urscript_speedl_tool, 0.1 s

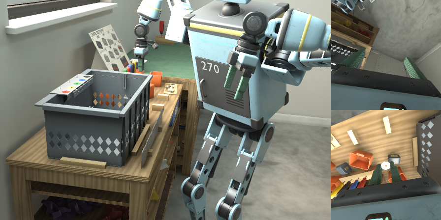R -106 483 1879, 1 100 1, -20 1 -98, 23. L 227 320 1041, -20 98 -2, 9 0 -100, 110. Base. Camera 703, 2 36 93, 100 -5 0

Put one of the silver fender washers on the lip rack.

speedl(in_tool([-0.042, 0.119, -0.053, -0.01, -0.01, 0.04]), a=5) # right
rq_move(228) # right
speedl(in_tool([0.000, 0.000, 0.000, 0.00, 0.00, 0.00]), a=5) # left
rq_move(0) # left
set_base([0.000, 0.000, 0.00])
